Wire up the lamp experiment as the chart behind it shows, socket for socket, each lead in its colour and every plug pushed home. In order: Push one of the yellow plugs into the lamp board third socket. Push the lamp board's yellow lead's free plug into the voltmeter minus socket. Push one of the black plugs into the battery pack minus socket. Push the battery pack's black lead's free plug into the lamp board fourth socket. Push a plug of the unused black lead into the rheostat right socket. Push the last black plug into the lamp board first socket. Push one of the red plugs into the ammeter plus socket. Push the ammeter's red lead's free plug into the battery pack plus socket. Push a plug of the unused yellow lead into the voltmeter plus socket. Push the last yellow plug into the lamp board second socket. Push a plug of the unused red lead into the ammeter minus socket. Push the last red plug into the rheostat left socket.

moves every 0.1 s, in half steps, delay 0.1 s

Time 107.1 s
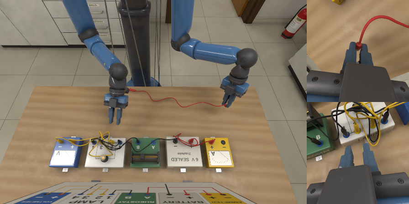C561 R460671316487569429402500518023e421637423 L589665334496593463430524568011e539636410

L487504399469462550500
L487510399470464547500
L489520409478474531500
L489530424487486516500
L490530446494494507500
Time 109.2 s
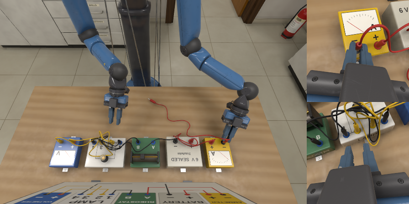C561 R460671316487569429402500518023e421637423 L585677298476571434406500534011e548633398

L501516502
L501516502
L499518503
L499522503
L499526503
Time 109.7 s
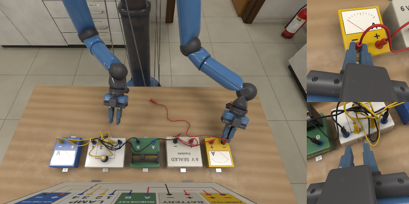C561 R460671316487569428402500518023e421637423 L585679298476570433406500534011e548633398

L499526503
L500528504
L500532504
L500536504
L500542504
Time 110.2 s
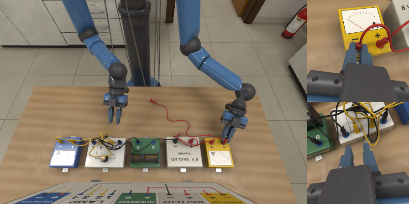C561 R459671317487569428402500518023e421637423 L585680298476568431406501534011e548633398

L503504497500500500500
L503504497503500501500
hold
hold
hold
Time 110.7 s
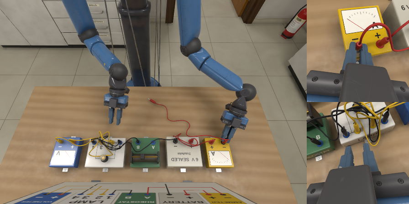C561 R460671316487569429402500518023e421637423 L585680298474568431406500535011e548633399

hold
R475492507 L504504498499500498512
R448484516
R442486518 L505504502501498497500
R452494514 L506502508
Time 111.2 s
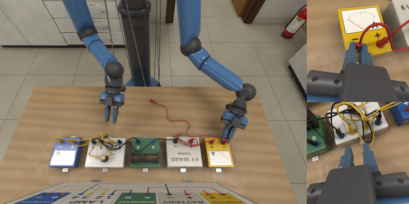C561 R454669318487569429402500518023e419636427 L585680298474568431406500535011e548633399

R473498507 L507490527
L503476549503498501500
L481468567514488507500
L455464578526478511500
L436468575539470516500
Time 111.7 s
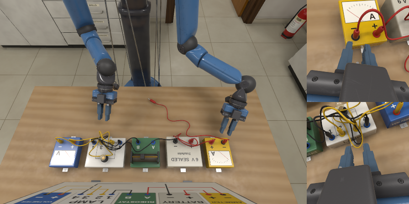C561 R448668320487569429402500518023e417636432 L585676308477571434405497530023e543635405

L423474565547464519500
L415478560550462520500
L407482557552460521500
L400488556552460521500
L394492556551462522500
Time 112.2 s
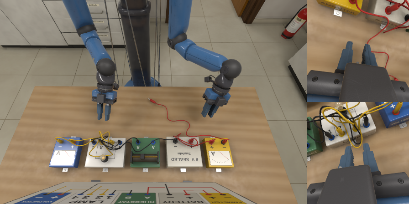C561 R447668320487569429402500518023e417636432 L563668326481590461403475491023e534637414

L390496553549460523500
L389502552547458523500
L390510549543454525500
L395518545540452527500
L406524540540454528500
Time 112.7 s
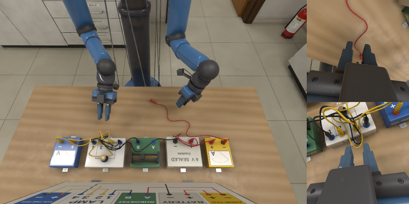C561 R447668320487569429402500518023e417636432 L534668340469595493423471443023e532637418

L417530535542460528500
L432538534542474521500
L447544529537488515500
L465540519525498507500
L479532513516504502500
